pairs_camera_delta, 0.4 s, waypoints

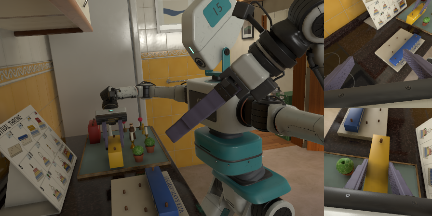R -189 149 1054, 20 81 -55, -98 12 -18, 49. L 55 26 499, -62 59 51, 48 -23 85, 128. Base. Camera 450, -8 -97 -22

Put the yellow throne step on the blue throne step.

R: position x=+52 y=+3 z=-139 rotation rx=-0.3 ry=+0.0 rz=+0.0 grip=-10 | L: position x=+0 y=+0 z=+0 | base forward=+0 left=+0 turn_left=+0.0
